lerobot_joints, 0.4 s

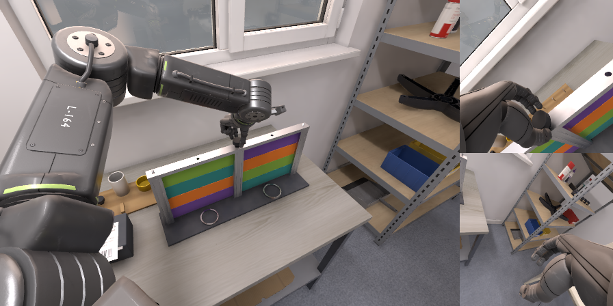R joints 105 76 -85 112 82 -75 32, 503 -333 392, 0 0 -100, 100 10 -1, 40, tips 13 12 105, 20 66 105, 5 65 105, -8 34 55, -18 33 50. L joints 117 46 -129 99 70 -82 115, 561 322 262, 0 0 -100, -49 -87 0, 32, tips 13 -17 104, 20 -62 105, 5 -62 105, -9 -33 55, -18 -33 50. Torso joints 740. Base. Head 34 41. Camera 123 47 668, 62 42 -66, 57 -82 0
{"right_j1.pos": 105.3, "right_j2.pos": 75.9, "right_j3.pos": -84.9, "right_j4.pos": 111.8, "right_j5.pos": 81.8, "right_j6.pos": -75.5, "right_j7.pos": 31.6, "right_grip.pos": 50, "right_thumb_x.pos": 12.6, "right_thumb_y.pos": 12.4, "right_thumb_z.pos": 104.6, "right_index_x.pos": 19.8, "right_index_y.pos": 65.6, "right_index_z.pos": 105.4, "right_middle_x.pos": 5.2, "right_middle_y.pos": 65.4, "right_middle_z.pos": 105.4, "right_ring_x.pos": -8.1, "right_ring_y.pos": 33.8, "right_ring_z.pos": 55.4, "right_little_x.pos": -18.2, "right_little_y.pos": 33.0, "right_little_z.pos": 49.8, "left_j1.pos": 116.9, "left_j2.pos": 45.9, "left_j3.pos": -129.3, "left_j4.pos": 99.4, "left_j5.pos": 70.0, "left_j6.pos": -81.6, "left_j7.pos": 114.7, "left_grip.pos": 40, "left_thumb_x.pos": 13.0, "left_thumb_y.pos": -17.0, "left_thumb_z.pos": 104.5, "left_index_x.pos": 20.0, "left_index_y.pos": -61.9, "left_index_z.pos": 105.1, "left_middle_x.pos": 5.2, "left_middle_y.pos": -61.6, "left_middle_z.pos": 105.0, "left_ring_x.pos": -8.5, "left_ring_y.pos": -33.5, "left_ring_z.pos": 55.2, "left_little_x.pos": -18.1, "left_little_y.pos": -32.9, "left_little_z.pos": 50.2, "t1.pos": 739.9, "forward.pos": 0.0, "left.pos": 0.0, "turn_left.pos": 0.0, "pan.pos": 34.5, "tilt.pos": 41.4}

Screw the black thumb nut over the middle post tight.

{"right_j1.pos": 105.3, "right_j2.pos": 75.8, "right_j3.pos": -84.9, "right_j4.pos": 111.7, "right_j5.pos": 81.8, "right_j6.pos": -75.5, "right_j7.pos": 31.6, "right_grip.pos": 50, "right_thumb_x.pos": 12.7, "right_thumb_y.pos": 12.5, "right_thumb_z.pos": 104.6, "right_index_x.pos": 19.7, "right_index_y.pos": 65.5, "right_index_z.pos": 105.3, "right_middle_x.pos": 5.1, "right_middle_y.pos": 65.4, "right_middle_z.pos": 105.4, "right_ring_x.pos": -8.1, "right_ring_y.pos": 33.8, "right_ring_z.pos": 55.2, "right_little_x.pos": -17.8, "right_little_y.pos": 32.9, "right_little_z.pos": 49.2, "left_j1.pos": 118.3, "left_j2.pos": 46.2, "left_j3.pos": -130.9, "left_j4.pos": 100.4, "left_j5.pos": 69.7, "left_j6.pos": -79.5, "left_j7.pos": 112.8, "left_grip.pos": 29, "left_thumb_x.pos": 13.0, "left_thumb_y.pos": -22.0, "left_thumb_z.pos": 104.5, "left_index_x.pos": 20.0, "left_index_y.pos": -57.9, "left_index_z.pos": 105.1, "left_middle_x.pos": 5.2, "left_middle_y.pos": -57.6, "left_middle_z.pos": 105.0, "left_ring_x.pos": -8.5, "left_ring_y.pos": -33.5, "left_ring_z.pos": 55.3, "left_little_x.pos": -17.9, "left_little_y.pos": -33.0, "left_little_z.pos": 49.6, "t1.pos": 739.5, "forward.pos": 0.0, "left.pos": 0.1, "turn_left.pos": 0.0, "pan.pos": 34.4, "tilt.pos": 41.4}
